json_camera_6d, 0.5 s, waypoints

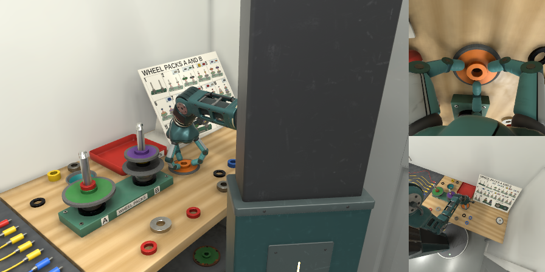R -64 91 1087, 1 91 41, 43 37 -83, 47, tips 0 -34 139, 26 15 137, -27 15 137. Base. Camera 541, -1 -91 -41
{"arm": {"position": [-0.064, 0.091, 1.087], "rotation": [0.903, -0.189, 0.386, 0.429, 0.367, -0.825], "gripper": 0.047, "thumb": [0.000, -0.034, 0.139], "index": [0.026, 0.015, 0.137], "middle": [-0.027, 0.015, 0.137]}, "base": [0.000, 0.000, 0.000]}

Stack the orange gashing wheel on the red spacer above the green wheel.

{"arm": {"position": [-0.064, 0.095, 1.089], "rotation": [0.903, -0.188, 0.386, 0.429, 0.369, -0.825], "gripper": 0.038, "thumb": [0.000, -0.027, 0.136], "index": [0.024, 0.013, 0.136], "middle": [-0.022, 0.013, 0.137]}, "base": [0.000, 0.000, 0.000]}
